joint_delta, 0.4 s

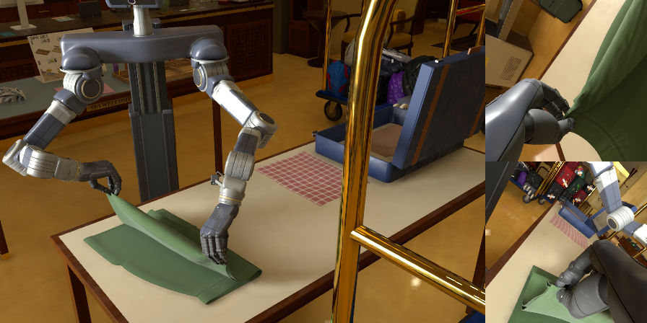R joints 60 52 -72 91 112 -102 -80, 356 -150 151, -16 36 -92, -39 83 39, 0, tips 13 35 123, 21 46 124, 5 48 126, -13 47 121, -28 49 109. L joints 18 70 -64 44 71 -60 -54, 695 123 97, 22 20 -96, -42 90 10, 0, tips 18 -48 123, 20 -66 124, 3 -60 126, -12 -58 122, -28 -61 109. Torso joints 582. Base. Camera 1728 -45 866, -88 19 -43, 22 97 -2

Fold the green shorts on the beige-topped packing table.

R517500449392508491377500t507535482i496480489m500488493r500500500l500500500 L464490490463483539499500t503467479i500516495m501514494r500500500l500500500 B500500500
